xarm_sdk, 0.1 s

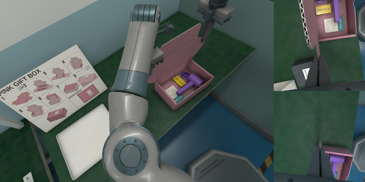R 766 -177 959, 2 0 -100, -100 -6 -2, 2. L 746 161 960, 2 0 -100, -100 -6 -2, 2. Base. Camera 440 338 1441, 46 -16 -87, -51 -85 -12
right.set_servo_cartesian([766.0, -177.4, 959.5, -179.0, -0.1, -86.7])
right.set_gripper_position(12)
left.set_servo_cartesian([746.3, 160.8, 960.3, -178.8, -0.1, -86.6])
left.set_gripper_position(12)
base.move(0.0, 0.0, 0.0)

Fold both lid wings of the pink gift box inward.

right.set_servo_cartesian([763.5, -176.3, 959.4, -179.0, -0.1, -89.7])
right.set_gripper_position(1)
left.set_servo_cartesian([743.7, 160.9, 960.3, -178.9, -0.1, -83.6])
left.set_gripper_position(3)
base.move(0.0, 0.1, 0.0)
